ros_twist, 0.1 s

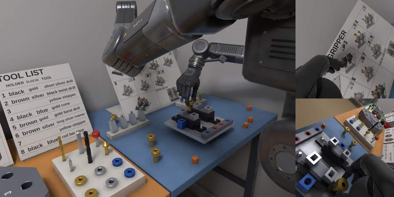R 462 -64 93, 0 1 -100, -38 93 1, 14, tips 14 26 124, 15 66 125, 6 45 70, -10 42 62, -22 40 56. L 660 83 252, 0 0 -100, -91 42 0, 96, tips 15 12 123, 21 -106 124, 4 -106 125, -13 -107 122, -28 -104 102. Base. Camera -187 456 425, 84 -42 -36, -46 -88 -4

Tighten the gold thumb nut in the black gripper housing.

right_twist: {linear: {x: -0.003, y: -0.002, z: 0.002}, angular: {x: 0.00, y: 0.00, z: 0.00}}
right_gripper: {position: 0.019}
right_thumb: {thumb_x: -0.036, thumb_y: 0.009, thumb_z: 0.000}
right_index: {index_x: 0.035, index_y: -0.002, index_z: 0.000}
right_middle: {middle_x: 0.000, middle_y: 0.000, middle_z: 0.000}
right_ring: {ring_x: 0.000, ring_y: 0.000, ring_z: 0.000}
right_little: {little_x: 0.000, little_y: 0.000, little_z: 0.000}
left_twist: {linear: {x: 0.000, y: 0.000, z: 0.000}, angular: {x: 0.00, y: 0.00, z: 0.00}}
left_gripper: {position: 0.096}
left_thumb: {thumb_x: 0.000, thumb_y: 0.000, thumb_z: 0.000}
left_index: {index_x: 0.000, index_y: 0.000, index_z: 0.000}
left_middle: {middle_x: 0.000, middle_y: 0.000, middle_z: 0.000}
left_ring: {ring_x: 0.000, ring_y: 0.000, ring_z: 0.000}
left_little: {little_x: 0.000, little_y: 0.000, little_z: 0.000}
cmd_vel: {linear: {x: 0.000, y: 0.000}, angular: {z: 0.00}}
